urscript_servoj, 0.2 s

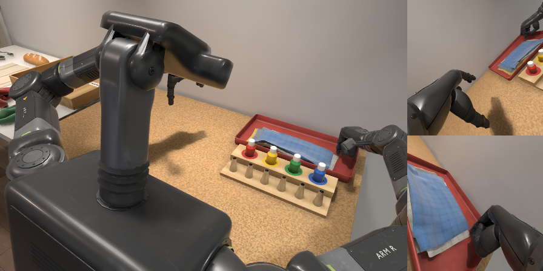R joints 98 36 -84 51 115 -40 -38, 769 -228 829, 26 20 -95, 74 59 33, 0, tips 21 44 80, 18 48 125, 6 43 74, -10 40 66, -22 39 60. L joints 110 63 -66 117 73 -75 41, 543 228 1001, 25 -7 -97, -93 25 -26, 96, tips 15 12 123, 24 -104 125, 6 -106 125, -10 -40 66, -22 -39 60. Torso joints 142. Base. Camera -101 -238 1380, 70 43 -56, 54 -84 3
servoj([1.7138, 0.6293, -1.4669, 0.8966, 2.0094, -0.6970, -0.6575]) # right
rq_move(255) # right
set_thumb([0.021, 0.044, 0.080]) # right
set_index([0.018, 0.048, 0.125]) # right
set_middle([0.006, 0.043, 0.074]) # right
set_ring([-0.010, 0.040, 0.066]) # right
set_little([-0.022, 0.039, 0.060]) # right
servoj([1.9153, 1.0923, -1.1557, 2.0424, 1.2743, -1.3034, 0.7112]) # left
rq_move(0) # left
set_thumb([0.015, 0.012, 0.123]) # left
set_index([0.024, -0.104, 0.125]) # left
set_middle([0.006, -0.106, 0.125]) # left
set_ring([-0.010, -0.040, 0.066]) # left
set_little([-0.022, -0.039, 0.060]) # left
set_torso([0.142])
set_base([0.000, 0.000, 0.0000])

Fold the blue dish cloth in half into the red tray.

servoj([1.7111, 0.6248, -1.4648, 0.8908, 2.0092, -0.6935, -0.6613]) # right
set_middle([0.006, 0.044, 0.074]) # right
set_ring([-0.010, 0.041, 0.066]) # right
set_index([0.024, -0.106, 0.125]) # left
set_little([-0.021, -0.039, 0.059]) # left
